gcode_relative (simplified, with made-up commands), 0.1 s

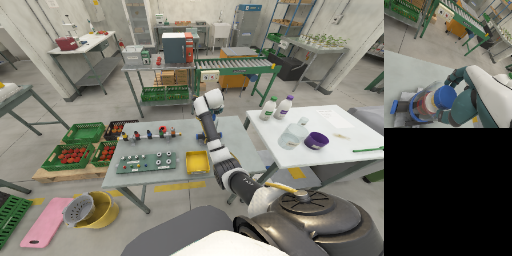R 559 -361 178, 0 0 -100, 75 -66 0, 53, tips 15 13 124, 23 81 125, 6 81 125, -10 40 66, -21 39 60. Base. Head -22 46. Camera 67 -34 685, 64 -26 -72, -38 -93 0

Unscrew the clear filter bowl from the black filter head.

G91 G1 X-0.3 Y0.1 Z0.6 A0.1 B0.0 C0.2 S51.7
M100 (thumb) -0.1 3.1 0.0
M100 (index) 0.1 -2.7 -0.6
M100 (middle) -0.5 -2.5 0.1
